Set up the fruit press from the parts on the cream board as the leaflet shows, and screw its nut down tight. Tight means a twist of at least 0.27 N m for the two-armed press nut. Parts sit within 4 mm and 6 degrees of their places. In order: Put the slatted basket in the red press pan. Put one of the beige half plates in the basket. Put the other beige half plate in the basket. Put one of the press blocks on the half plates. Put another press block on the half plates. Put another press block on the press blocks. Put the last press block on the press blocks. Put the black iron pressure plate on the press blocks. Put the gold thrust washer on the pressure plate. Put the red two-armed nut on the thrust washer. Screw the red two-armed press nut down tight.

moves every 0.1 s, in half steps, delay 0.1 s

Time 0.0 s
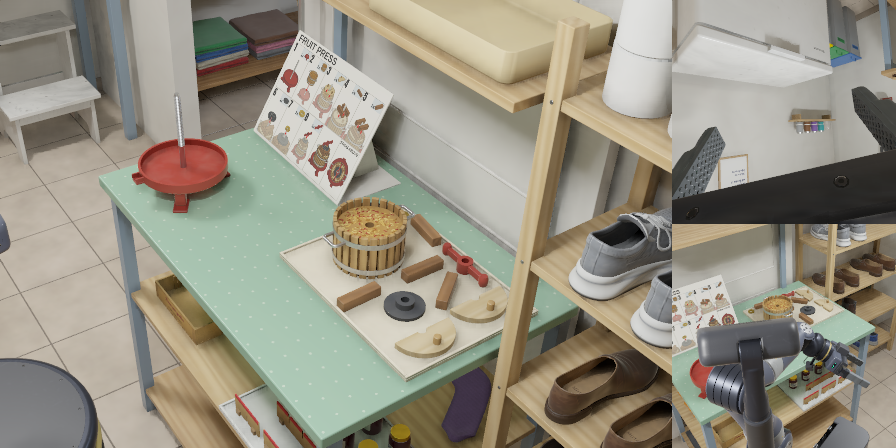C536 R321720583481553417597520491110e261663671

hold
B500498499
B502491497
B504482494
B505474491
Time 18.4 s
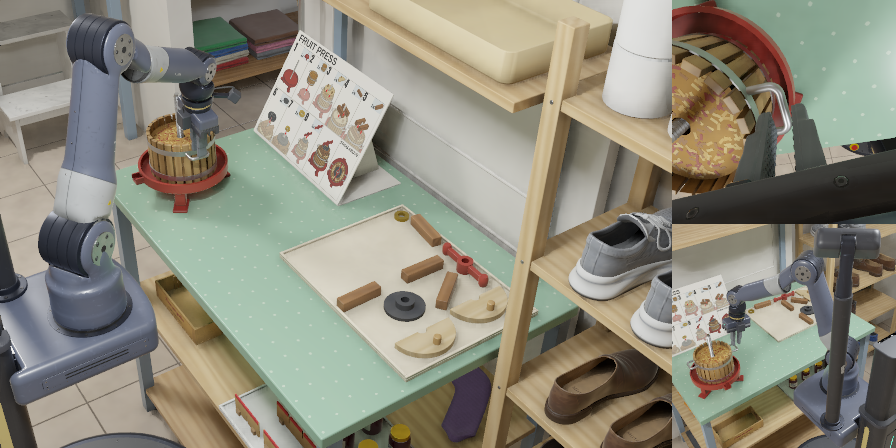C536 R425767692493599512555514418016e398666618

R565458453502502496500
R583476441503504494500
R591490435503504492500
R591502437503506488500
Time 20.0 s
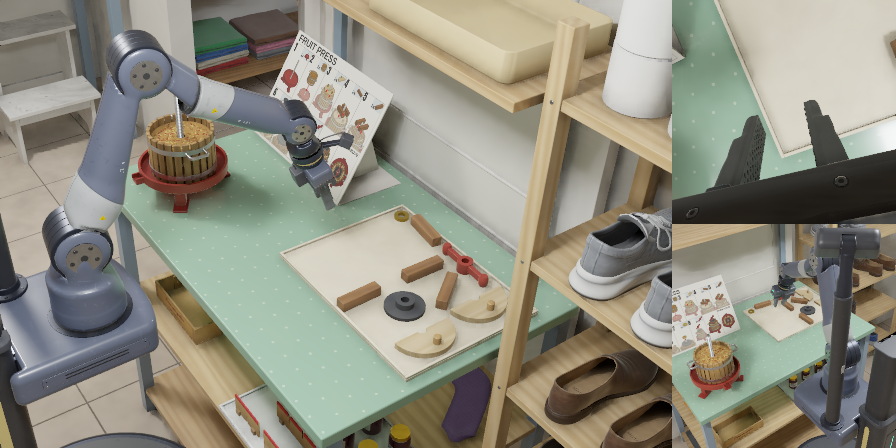C536 R500769643526594522544508411036e419668601

R593526442504510484500
R593526440502508482500
R593526440502508482500
R591524441504510482500
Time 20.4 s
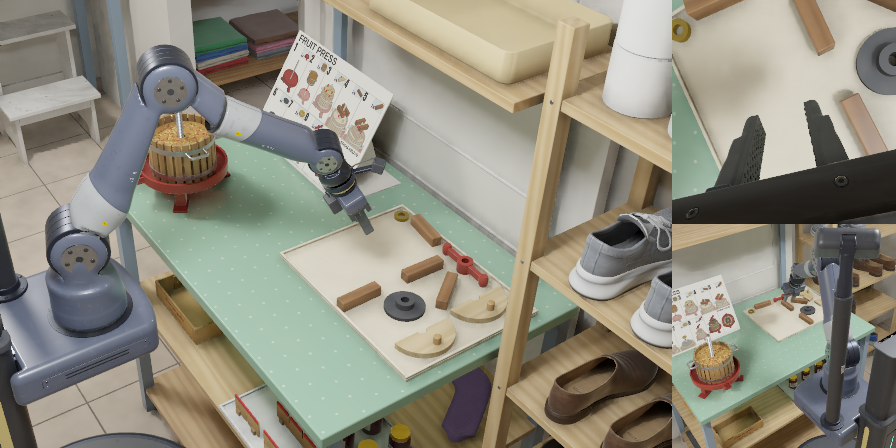C536 R523775628540589522539505408036e434676597

R593524440504510480500
R593524440502510480500
R591524439502510480500
R593524440502510480500
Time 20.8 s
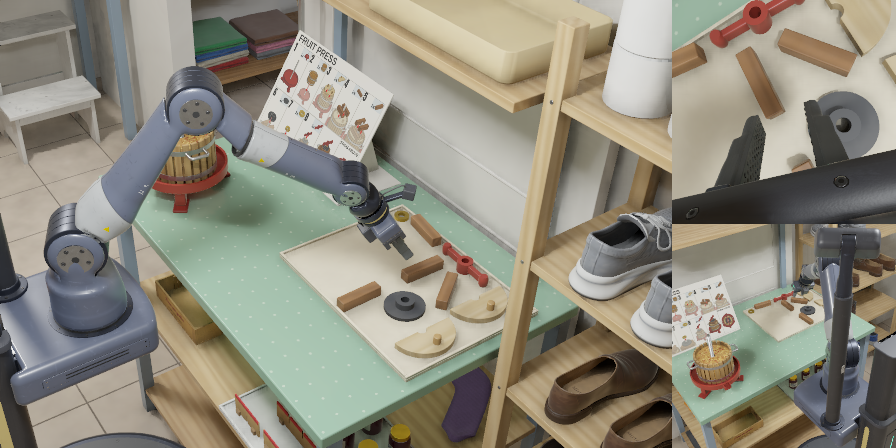C536 R541780617551583521534503406036e443682594

R593522440502510480500
R591520441502510482500
R584518445502508484500
R567516457501506490500
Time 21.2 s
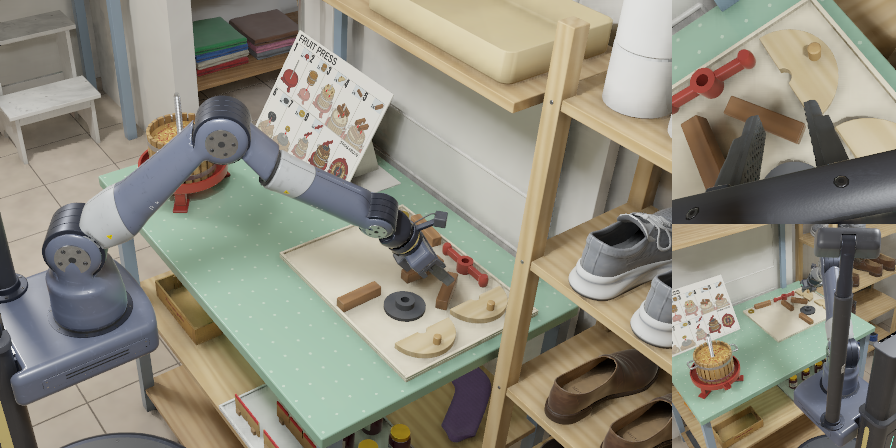C536 R562785603563575518527501404036e454694589

R545512471501502494500
R524504484
hold
hold
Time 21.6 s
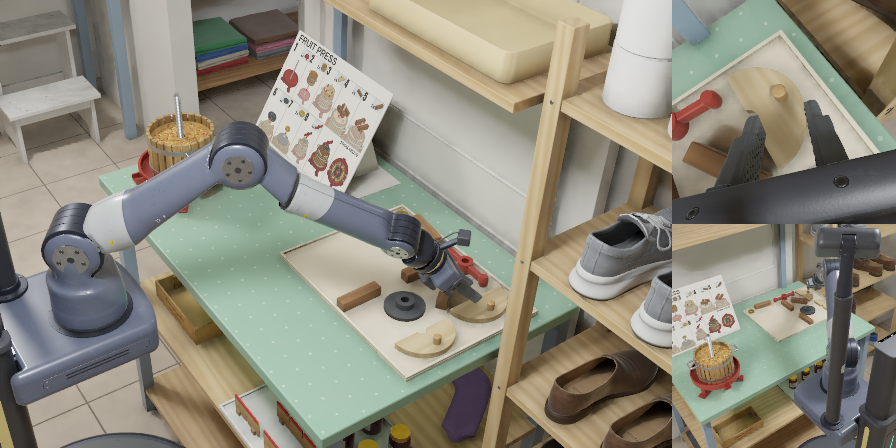C536 R573789596567572517525500403036e460702585

hold
hold
hold
R498498502
R498496504
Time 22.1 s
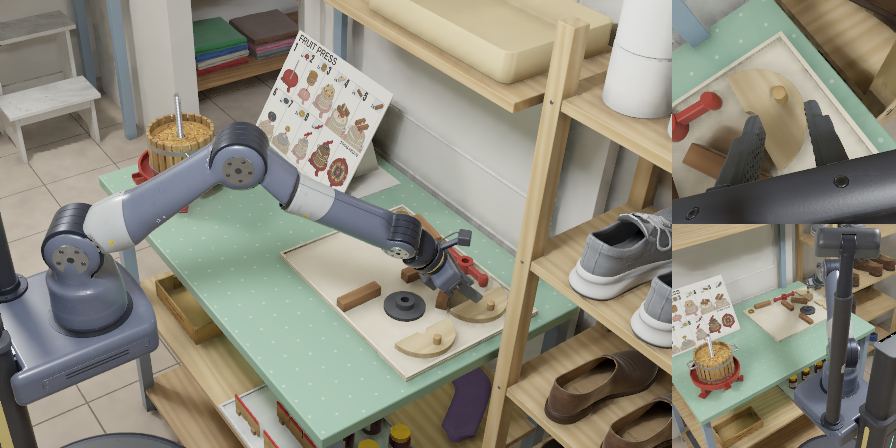C536 R573788596567572517525500403036e460702585

hold
hold
hold
R513516505500502500500
R529532513
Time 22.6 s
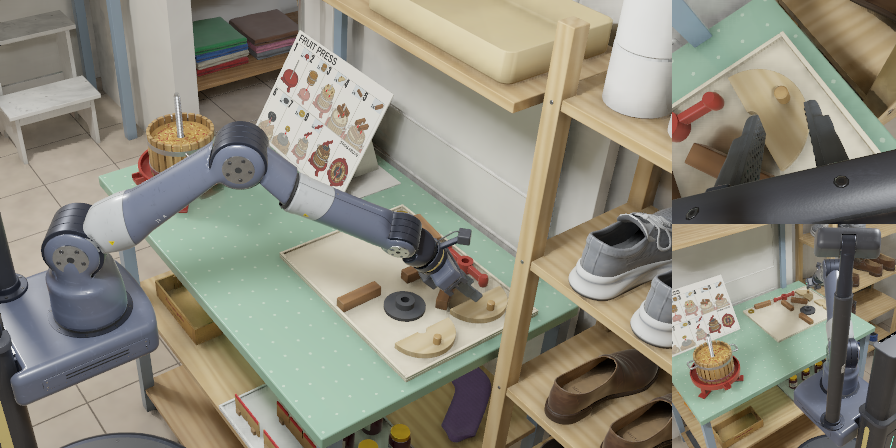C536 R573788597567572517525500403036e460702586

R536544516500502500500
R537540512
R529532507
R520522504
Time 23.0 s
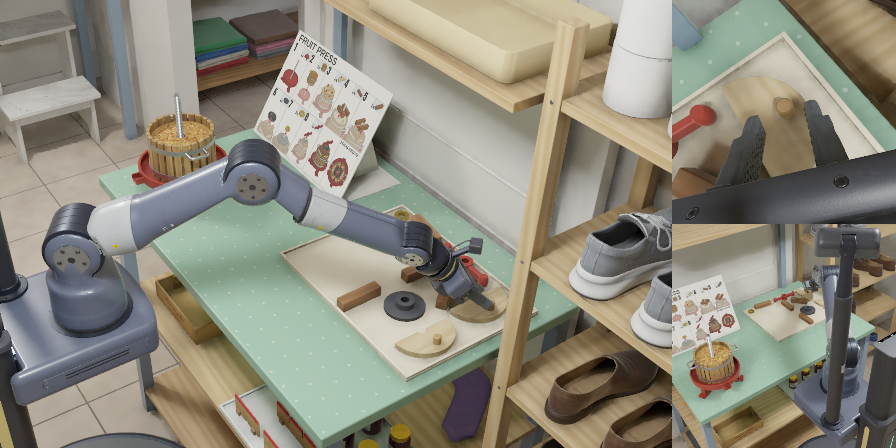C536 R580797600567572516523500403036e466714587

R510510503
R504502502500500500464
hold
R500500500
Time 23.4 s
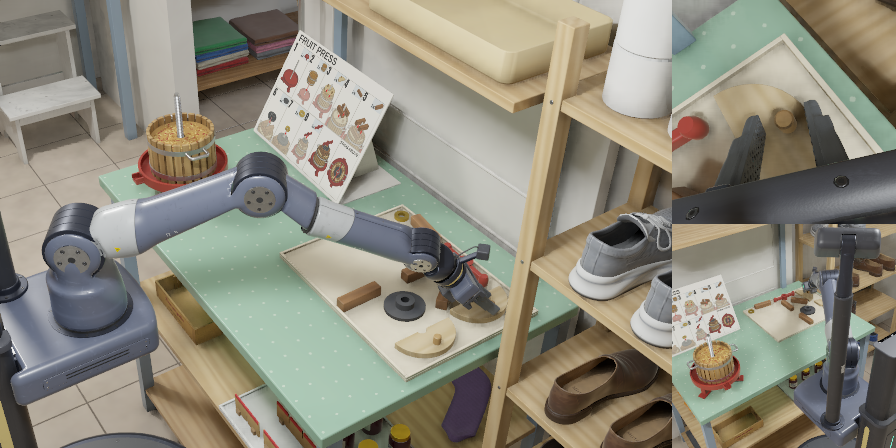C536 R584800600567572516523500403033e469719588

hold
hold
hold
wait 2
R498478500
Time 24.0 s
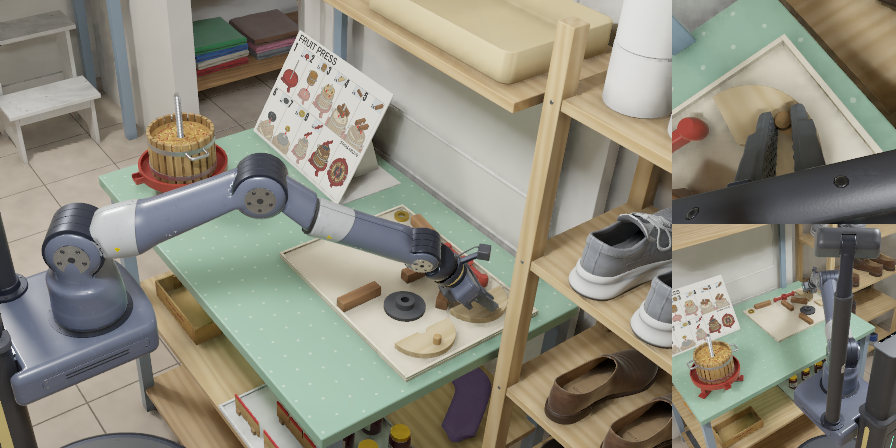C536 R584800600567572516523500403015e469720588

R496456500
R492430501
R485414504
R471406509
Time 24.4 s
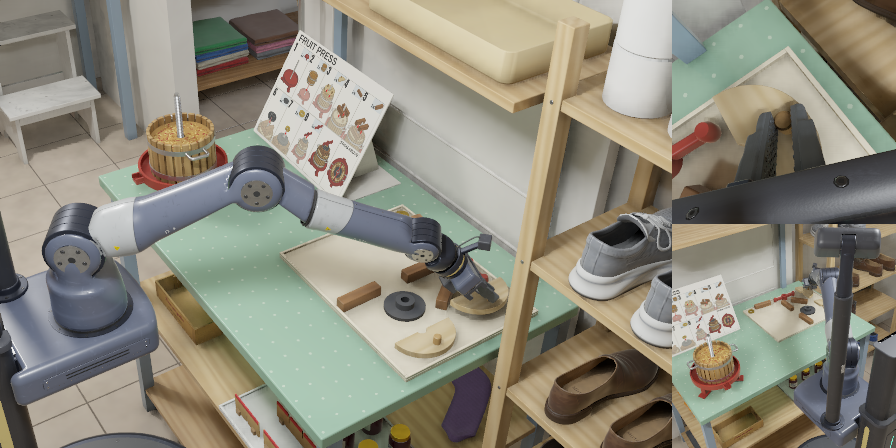C536 R583792601567572516523500403015e467714588

R452406515
R433422521500502500500
R420436530
R412456537500500500500
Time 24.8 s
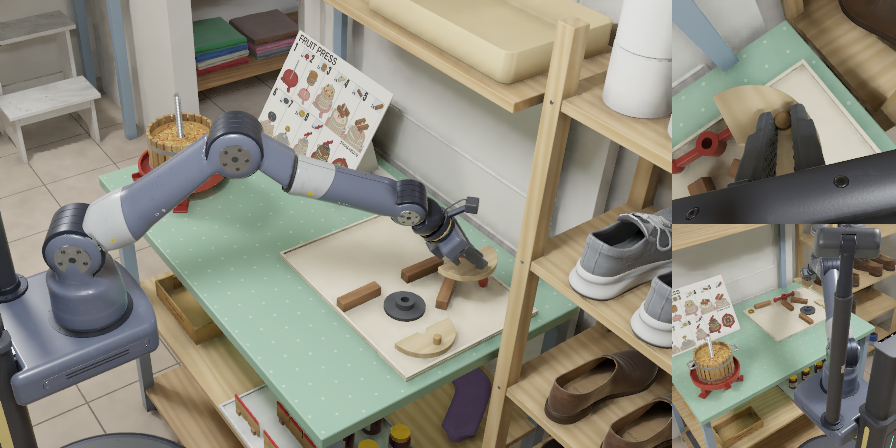C536 R574773604568572516523500403015e456696589

R405468540
R403478544
R405484546
R404490548
